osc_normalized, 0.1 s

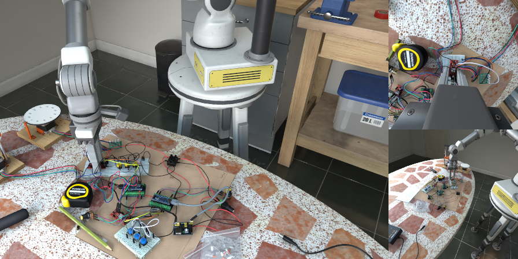R 408 322 25, 0 -1 -100, -24 -97 2, 19. Camera 313 984 625, -18 -77 -62, -97 22 1

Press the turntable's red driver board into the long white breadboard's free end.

[-0.005, -0.009, 0.000, 0.002, -0.001, -0.031, 1.00]
